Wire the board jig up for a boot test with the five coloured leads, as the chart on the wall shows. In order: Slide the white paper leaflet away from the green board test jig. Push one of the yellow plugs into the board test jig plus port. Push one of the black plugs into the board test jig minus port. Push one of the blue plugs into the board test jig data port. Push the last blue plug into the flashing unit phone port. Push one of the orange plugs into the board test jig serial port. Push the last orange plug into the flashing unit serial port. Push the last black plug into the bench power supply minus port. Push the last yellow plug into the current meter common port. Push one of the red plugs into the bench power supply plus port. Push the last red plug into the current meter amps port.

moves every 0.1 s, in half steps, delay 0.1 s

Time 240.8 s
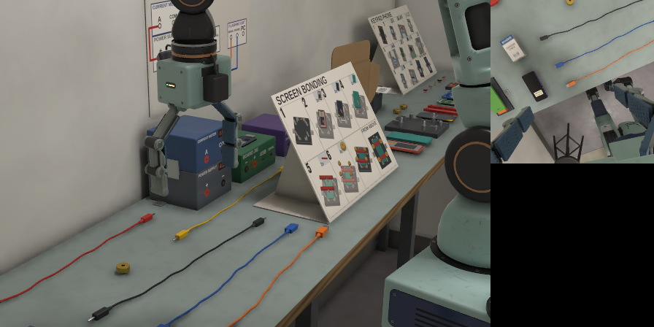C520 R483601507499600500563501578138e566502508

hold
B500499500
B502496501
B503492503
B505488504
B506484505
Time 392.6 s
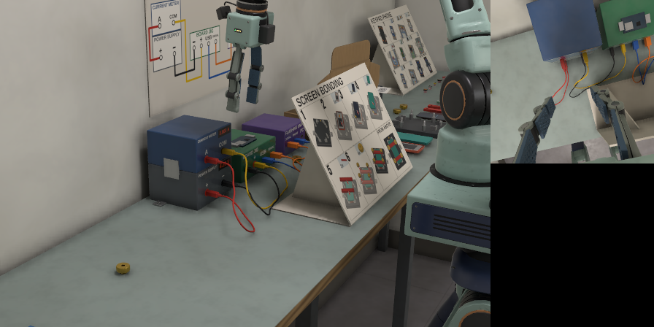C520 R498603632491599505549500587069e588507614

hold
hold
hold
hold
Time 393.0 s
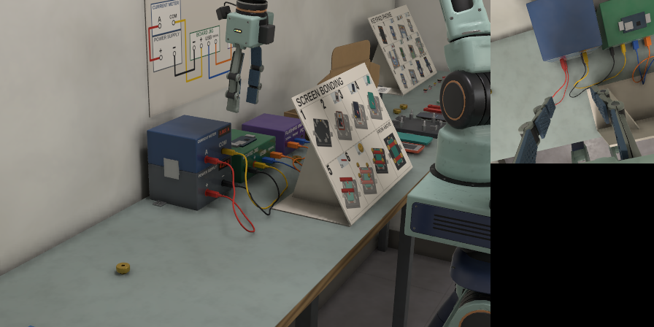C520 R498603632491599505549500587069e587507614

hold
hold
hold
hold
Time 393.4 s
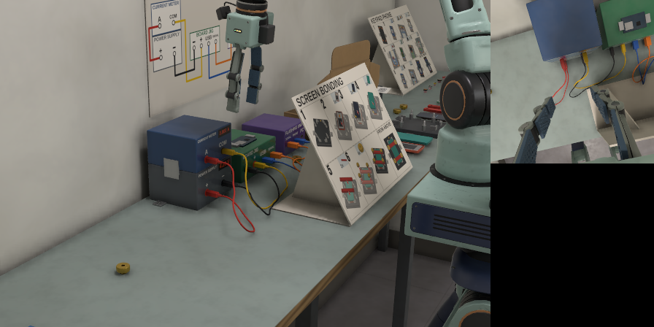C520 R498603632491599505549500587069e587507614

done
